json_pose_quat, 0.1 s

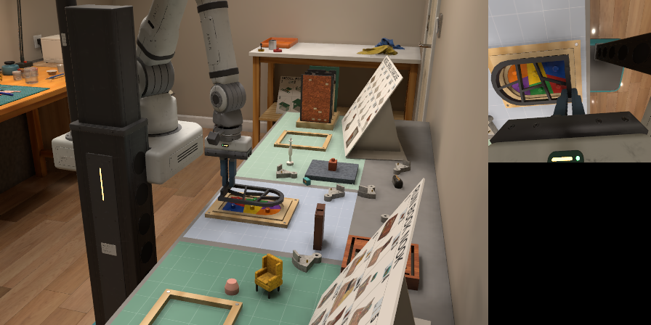R -81 -298 59, 0 1 -100, -8 100 1, 7. Base. Camera -1211 -774 580, 87 33 -36, 36 -93 0
{"arm": {"position": [-0.081, -0.298, 0.059], "rotation": [0.002, -0.038, 0.999, 0.003], "gripper": 0.007}, "base": [0.000, 0.000, 0.000]}

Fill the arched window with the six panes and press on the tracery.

{"arm": {"position": [-0.081, -0.298, 0.058], "rotation": [0.002, -0.039, 0.999, 0.003], "gripper": 0.000}}
